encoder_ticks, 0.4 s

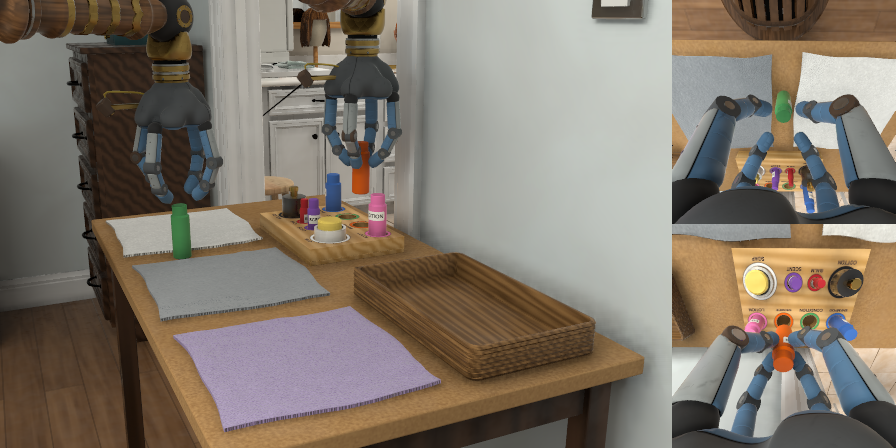R joints 15 63 -82 69 62 -87 8, 755 5 158, -1 0 -100, 70 71 -1, 26, tips 0 -23 178, 22 0 178, 0 23 179, -23 0 179. L joints -99 61 115 123 -52 -87 -77, 431 49 123, 0 0 -100, -71 70 0, 53, tips 0 37 179, 37 0 178, 0 -36 179, -36 0 179. Torso joints 507. Base. Camera 161 -1192 408, 40 88 -27, 91 -42 0
2213,2761,1115,2832,2754,1053,2139,26,0,-23,178,22,0,178,0,23,179,-23,0,179,927,2739,3359,3451,1458,1054,1171,53,0,37,179,37,0,178,0,-36,179,-36,0,179,507,0,0,2048

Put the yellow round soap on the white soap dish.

2201,2734,1109,2792,2728,1093,2121,12,-1,-15,174,7,1,171,0,7,171,-9,1,171,927,2739,3359,3451,1458,1054,1171,54,0,36,178,37,0,178,0,-36,179,-37,0,178,507,0,0,2048
